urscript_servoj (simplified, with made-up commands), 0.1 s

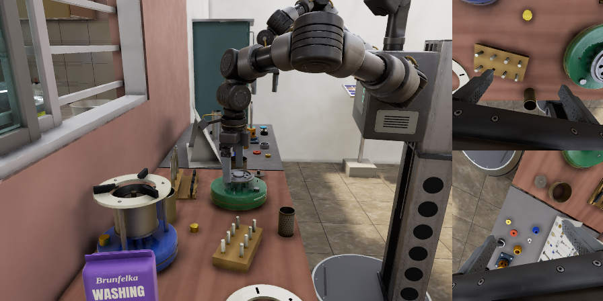R joints 141 11 -131 104 -50 41 -142, 500 -133 353, 0 0 -100, 62 78 0, 110. L joints 119 52 -127 102 -74 15 -46, 499 423 203, -1 -1 -100, -5 -100 1, 110. Torso joints 659. Base. Camera 300 1251 542, 24 -92 -31, -97 -26 0
right: servoj([2.4548, 0.1905, -2.2923, 1.8173, -0.8684, 0.7182, -2.4784])
right: rq_move(0)
left: servoj([2.0836, 0.9059, -2.2094, 1.7882, -1.2870, 0.2626, -0.8026])
left: rq_move(0)
set_torso([0.659])
set_base([0.000, 0.000, 0.0000])

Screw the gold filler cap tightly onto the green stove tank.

right: servoj([2.4529, 0.1893, -2.2938, 1.8138, -0.8682, 0.7191, -2.4806])
left: servoj([2.0490, 0.8837, -2.2125, 1.7338, -1.2642, 0.2524, -0.8288])
left: rq_move(93)
